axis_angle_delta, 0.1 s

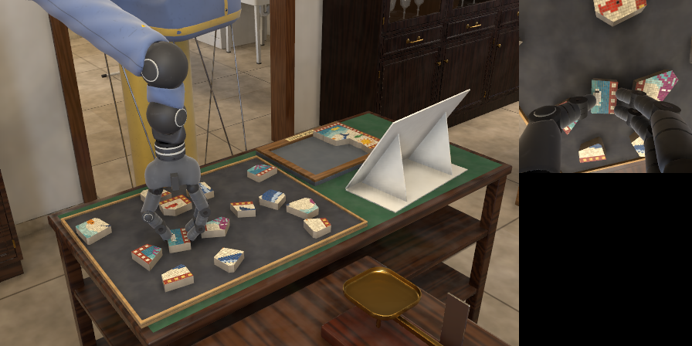R 683 -795 45, 0 0 -100, 66 75 0, 30, tips 0 -27 177, 15 26 178, -15 26 178. Camera 1422 -1536 710, -51 73 -46, 82 57 -2

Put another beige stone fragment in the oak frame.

position: 0.0 0.0 0.0; rotation: 0.52 -0.82 0.21 0.1; gripper: 2.4; thumb: 0.0 0.5 0.0; index: 0.0 -0.4 0.0; middle: 0.0 -0.5 0.0
